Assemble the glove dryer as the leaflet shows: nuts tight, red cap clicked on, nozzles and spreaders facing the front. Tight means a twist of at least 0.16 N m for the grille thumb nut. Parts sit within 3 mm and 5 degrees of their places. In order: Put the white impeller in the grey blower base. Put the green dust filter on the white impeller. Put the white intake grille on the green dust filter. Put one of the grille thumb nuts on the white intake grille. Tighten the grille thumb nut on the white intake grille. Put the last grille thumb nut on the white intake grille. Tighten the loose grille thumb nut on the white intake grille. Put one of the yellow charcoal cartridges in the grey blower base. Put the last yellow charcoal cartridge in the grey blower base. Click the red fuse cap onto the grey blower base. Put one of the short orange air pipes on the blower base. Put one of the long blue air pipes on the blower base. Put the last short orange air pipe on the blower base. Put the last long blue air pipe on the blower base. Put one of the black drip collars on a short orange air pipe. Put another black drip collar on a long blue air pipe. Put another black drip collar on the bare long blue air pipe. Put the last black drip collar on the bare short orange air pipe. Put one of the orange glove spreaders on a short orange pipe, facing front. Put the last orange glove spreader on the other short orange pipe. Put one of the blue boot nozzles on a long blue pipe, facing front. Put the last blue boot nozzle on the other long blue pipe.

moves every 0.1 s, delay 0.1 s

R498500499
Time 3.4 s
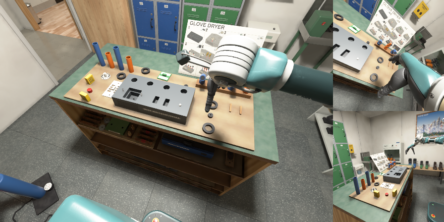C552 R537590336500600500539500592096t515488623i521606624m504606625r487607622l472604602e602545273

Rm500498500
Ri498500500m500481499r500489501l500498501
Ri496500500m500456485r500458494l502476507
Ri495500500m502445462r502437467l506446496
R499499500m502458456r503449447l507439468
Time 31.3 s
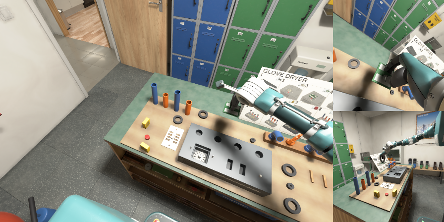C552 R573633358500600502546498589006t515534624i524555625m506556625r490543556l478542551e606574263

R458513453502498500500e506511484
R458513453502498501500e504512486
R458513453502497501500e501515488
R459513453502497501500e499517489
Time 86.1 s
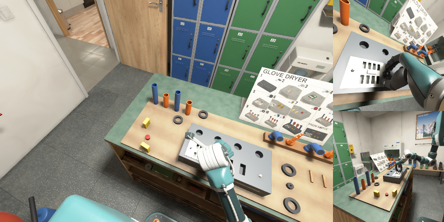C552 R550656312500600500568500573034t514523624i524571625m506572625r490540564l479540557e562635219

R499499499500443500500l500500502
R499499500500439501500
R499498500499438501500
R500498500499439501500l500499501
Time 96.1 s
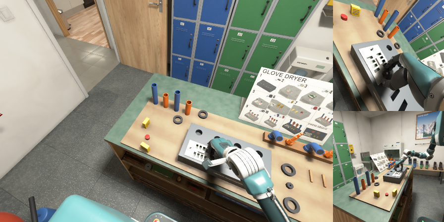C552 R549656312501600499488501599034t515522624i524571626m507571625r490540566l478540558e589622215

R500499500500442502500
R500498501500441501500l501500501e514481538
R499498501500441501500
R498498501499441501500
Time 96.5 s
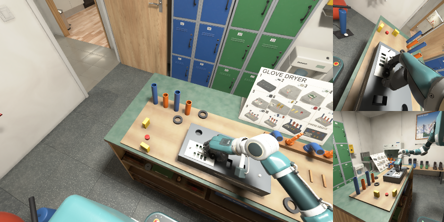C552 R550656312501600500414501551034t515522624i524571626m507571625r490540566l478539559e602609226

R498498501499441501500
R498499500499441501500
R498499500499443501500
R499499500499447500500t500501500i500499500m500499500
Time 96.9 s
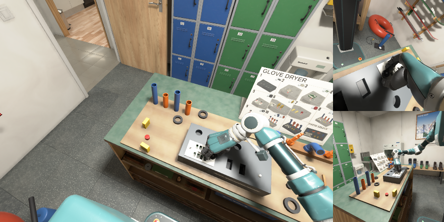C552 R549656312500600500402500482034t515522624i524571626m507571625r490540566l479539560e598606245

R498499500499455500500t500505500i500494500m500495500e487485538
R498500500499465500500e494480530
R499501500500484499500t500505500i500494500m500495500e502480518
R500501500500505499500t500504500i500494500m500495500
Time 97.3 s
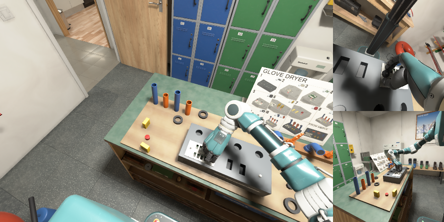C552 R549656312500600500435500424028t515525624i524568626m507569626r490540566l479539560e594600260

R500500499500525500500t500504500i500498500m500495500
R499500499500538500500t500504500i500499499m500497500e516505473
R499500499500547500500t501500500i500496499e517510463
R499500499500553500500t502505498i499493498m499496498r500500499l500500499
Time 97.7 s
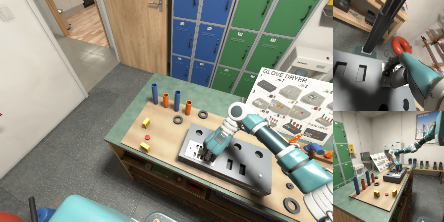C552 R550657312500600500426500432020t514529624i524565626m507564626r490540566l479539560e598599256

R499500499500556500500t502511497i499491498m499493497r500500497l500500497
R500500499501557499500t503515496i498491498m499493497
R500499499501554499500r500500497l501500497
R499499499501551500500t503513497
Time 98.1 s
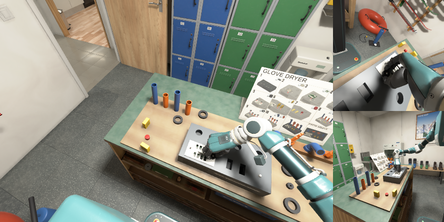C552 R550657312501600499400501508017t514530624i524563626m506563625r490540563l479539557e604602238

R499499499501543500500t501506499i500496499m500497499
R499499499501533500500t500499500i501500500m501500500r500500501l500500501
R498499499501521500500t500499500i500501500m500501500
Rt500498500i500502500m500501500
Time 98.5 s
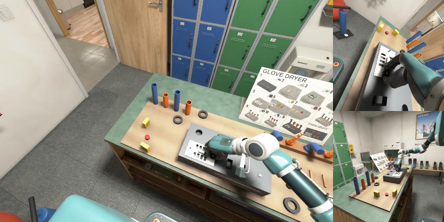C552 R550656312500600500423500563019t513530624i525564626m506564626r490540562l479539556e607603226

Rt501498500i500502500m500502500l500500501
R499500500500500500500t501497499i500503499m500503499
Rt501494500i500507500m500506500r500500501l500500501
Rt501495500i499506500m500505500r500500502l500500501
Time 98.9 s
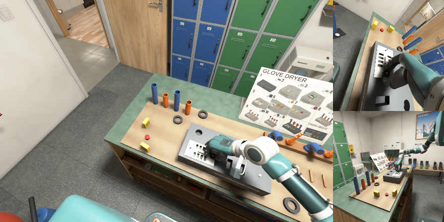C552 R550656312500600500428500570024t514527624i525566626m506566626r490540563l479539557e606604224

Rl500500502
Ri499501499r500500502
R498499499500493500500
R498498500500484500500
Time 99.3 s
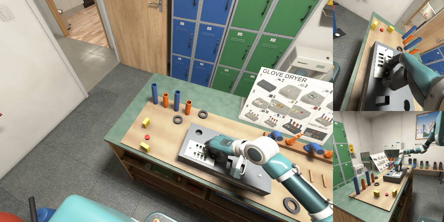C552 R550656312500600500428500570034t515522624i524572626m506571626r490540565l478539559e606604224

R499498501500473500500
R499498501500463500500
R499499500500456500500
R499499500500451500500
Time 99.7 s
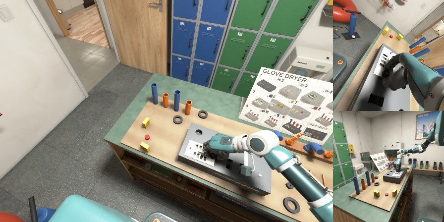C552 R550656312500600500409500541034t515522624i523572625m506571626r490540566l478539560e607602231

R499499500499449500500
R498499500499448500500
R498500500500448500500
R498500500500449500500
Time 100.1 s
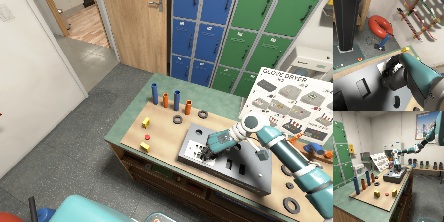C552 R550656312500600500402500482034t515522624i523572625m506571626r490540566l478539560e602601247

R499499500500451499500
R499499499500454499500t500502500m500498499e484486535
R499501499500463499500t500505500i500497500m500494499e490480530
R499502499499472499500m500495500e493481524
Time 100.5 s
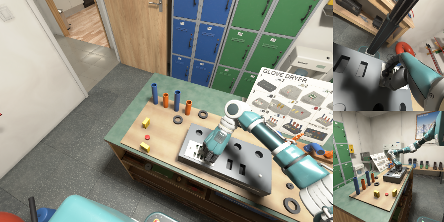C552 R549656312499600500443500418033t515522624i523572625m506571625r490540566l478539560e595597262

R499502500500484499500t500504500i500496500m500496500
Rt500504500i500497500m500496500
Ri500497500m501500500
R499500499t500504500i500496500m500501500
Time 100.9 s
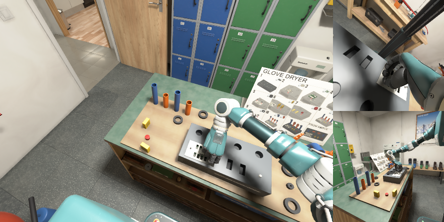C552 R550657312500600500466500406024t515528624i523568625m506566625r490540566l478539560e593592268

Rt500504500m500501500
Rt500504500i500501500
Rt501507498i500497499m500495499r500500499l500500499
R499500499500503500500t502518493i499490497m500489496r500500497l500500498
R498500499500512500500t503524490i498486496m499486494l501500497
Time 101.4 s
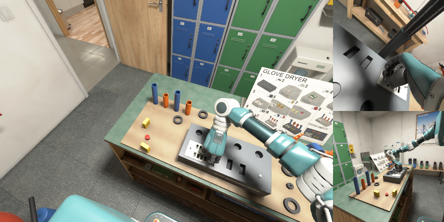C552 R550657312500600500466500406020t515531625i524567625m506566625r490540566l478539560e593592268

R498500499500524500500t502519493i498490497m499490496r500500497
R498500499500538500500t502519493i498490497r500500497l501501498
R498500498500543500500r500500497l501500498e518506472
R498499498500540500500t502521492i499489497m500490496r500500497l500500498
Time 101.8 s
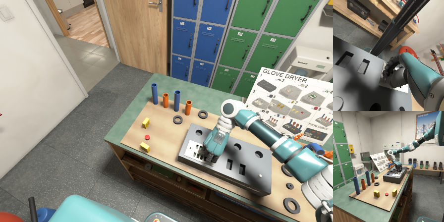C552 R550657312500600500446500416016t515533624i523565625m505564625r490540563l479540557e596595262

R498499499500534500500t503524491i498488497m500489496r500500497l500500498
R498500499500531500500t504527489i498487496m500488495l500500498
R498500499501530500500t504529488i498486496m500487495r500501498l500501498
R498500499501530500500l500501498
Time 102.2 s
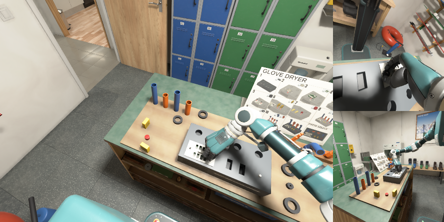C552 R549657312500600499408500461016t515532624i523564625m505563625r491540559l479540554e602596252

R498500499501530500500r499501499
R498500500500530500500
R498500500500530500500r499501499l500501499e510497477
R498500500500530500500
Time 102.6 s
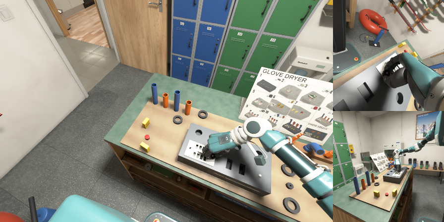C552 R549657312500600500400500502016t514532624i524563625m506563625r490541557l478541552e607597241

R499500500501530499500
R499500500501530499500r500502499
R499500500500530500500
R499500500500530500500
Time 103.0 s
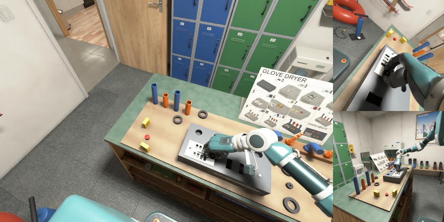C552 R549657312500600500408500538016t514532624i524563625m506563625r490541557l478542551e610597233

R499500500500531500500
R499500500500531499500
R499500500500531499500t508529487i497487495
R499500500500531499500
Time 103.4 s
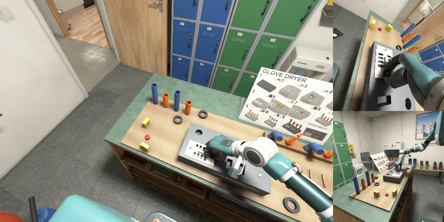C552 R549657312499600500432500573015t511532624i524563625m506563625r490543556l478542551e610598226

R500500500501531499500
R500500500501531499500t511529488
R500500500500531499500
R500500500500531500500t513529488
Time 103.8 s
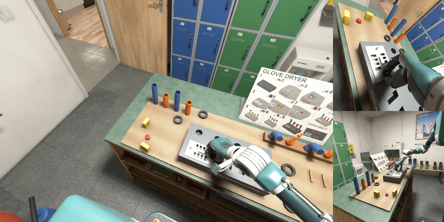C552 R549657312499600500473500596015t509533623i524562625m506563625r490543556l478542551e606606221

R500500500500528499500
R500500500500521499500t516529488m499486494
R499500499500495500500
hold
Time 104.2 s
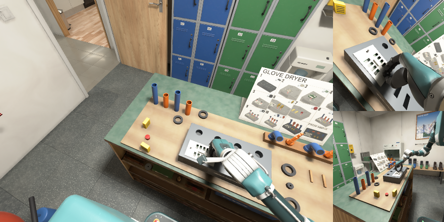C552 R550657312499600500509500600014t508533623i524561624m506564625r490543556l478542551e599614220

Rt518529487
hold
hold
R498499500t512521493i497490497m500490496
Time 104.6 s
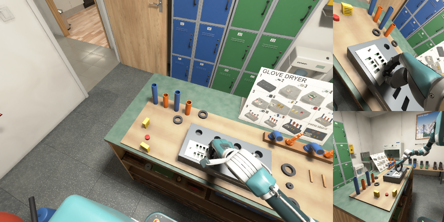C552 R549657312499600501498499600015t510533623i524563625m506563625r490543556l478542551e601611220

Rt504506499i499497499m500497499
R499498500t500499500i500501500m500501500
Rt500499500
R498498499t501499500i500502500m500502500
R498495499t501498500i500502500m500503500
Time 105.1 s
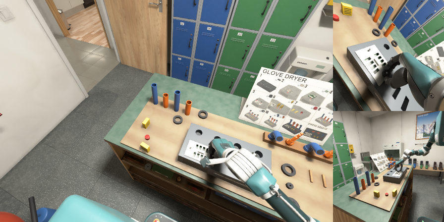C552 R550657312499600500498500600018t509531624i524564625m506565625r490543556l478542551e601611220

R499485499t502493500i500507500m500506500r500499502l500499501
R504475498500499500500t503492500i500507500m500506500r500498504l501498503
R523476492500495500500t503494500i500504500m500503500r500499503l501498506
R543484485500490500500t503497501m500501500r500499506l500500504
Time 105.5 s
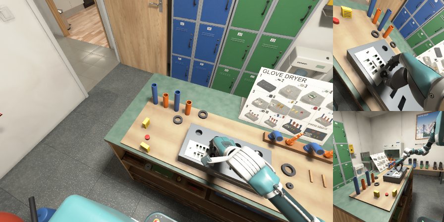C552 R550651311499600500498500600030t511525624i524570625m506570625r490542558l478541552e602610220

R557494481500487500500l500499503
R561500480500486500500r500499505l500500502
R562503480500486500500i499500501r500500502
R561504481500486500500r500500502l500500502
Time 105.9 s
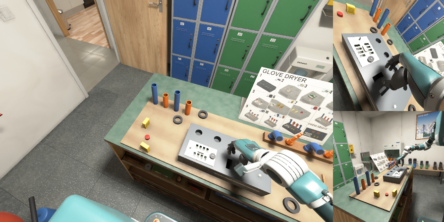C552 R571648305499600500482500598034t514522625i524571625m506571625r490540564l478539557e614592208

R561503481500486500500
R562503481500486500500
R562503480500486500500l501500501
R561503480500486500500
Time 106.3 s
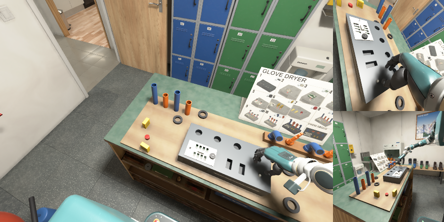C552 R593649299499600500465500594034t514522625i523571626m506571625r490540566l478539559e619576198

R560504480500486500500
R558508481500486500500
R547521485500488500500
R533534489500491500500
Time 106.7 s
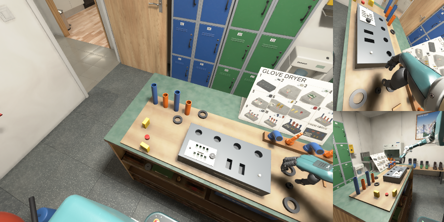C552 R622652290499600500446500584034t514522625i523571626m506571625r490540566l479539560e619574197

R517535494500495500500
R506527497
R499515499
R497507499
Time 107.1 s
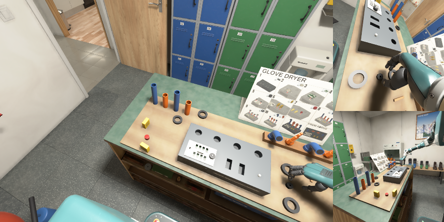C552 R631665287498600500440499580034t514522625i523571626m506571625r490540566l479539560e616583202

hold
hold
R499500500
hold
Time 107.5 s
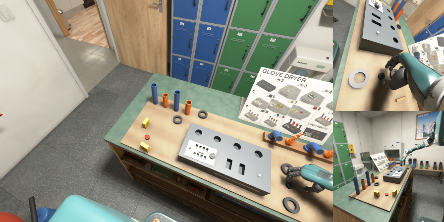C552 R631667287499600500439499580034t514522625i523571626m506571625r490540566l479539560e616584203

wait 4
R498498500
hold
hold
hold
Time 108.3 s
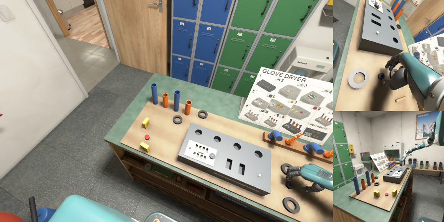C552 R631667287499600500439499580034t514522625i523571626m506571625r490540566l479539560e616584203

R499508499
R499517499500500499500e498508507
R498521499
R499516499t501505500i500496500m500497500
R499510498t501507500i500493500m500495500
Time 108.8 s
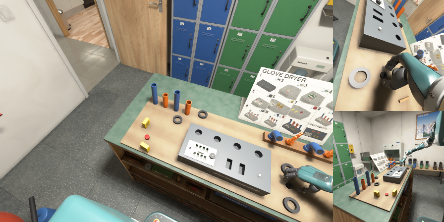C552 R631672287499600500439500580034t514522625i523571626m506571625r490540566l479539560e616586205

R499505499500500499500m500495500
Rt500506500i500493500m500495500
R499501499t500505500i500493500m500495500
Rt500500499i500498500m500495500
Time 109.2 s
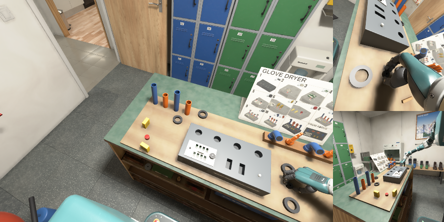C552 R631676287500600500439500580022t515528625i523565626m506566625r490540566l479539560e615588206

Rt500504499i500496499m500499499
R499500499t501510497i499494498m500497498r500500499l500500499
Rt501514497i499494498m500497498r500500497l500500497
Rt501512497
